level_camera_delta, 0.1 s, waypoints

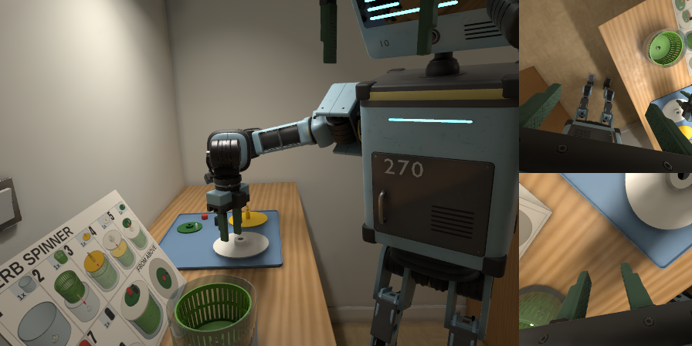R -91 361 788, -1 100 -1, 59 1 81, 40. L 144 -37 444, -1 100 -1, -75 0 66, 110. Base. Camera 493, -1 25 97, 100 5 0

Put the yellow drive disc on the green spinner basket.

R505507579501497500500 L500500500501500500500 B500500500
